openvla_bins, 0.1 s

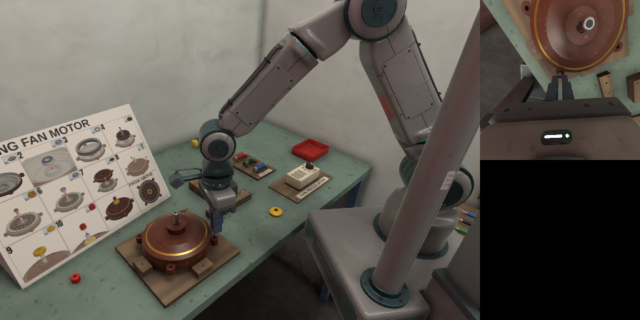R -56 154 724, -5 87 50, -43 -47 77, 7. Camera 590, 5 -86 -51

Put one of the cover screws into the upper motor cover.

129 129 129 128 128 128 1
